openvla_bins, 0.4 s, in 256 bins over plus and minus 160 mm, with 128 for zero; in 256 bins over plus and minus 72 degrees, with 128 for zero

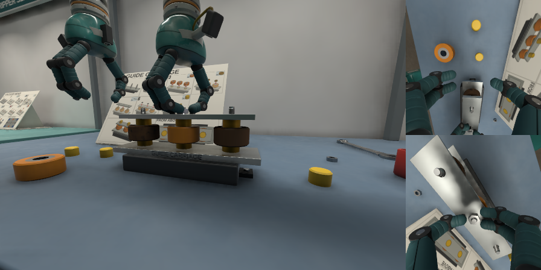R -33 -37 259, 1 99 14, -73 10 -68, 21, tips 0 -20 130, 12 19 131, -12 19 131. L -217 -79 307, 1 99 15, 28 -14 95, 58, tips 0 38 136, 12 -37 137, -12 -37 137. Base. Camera 101, 0 -99 -14

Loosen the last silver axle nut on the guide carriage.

128 128 128 128 173 134 44 128 128 128 128 128 128 128 128 128 128 128 128 128 128 128 117 128 128 128 128 128 128 128 128 128 128 128 128
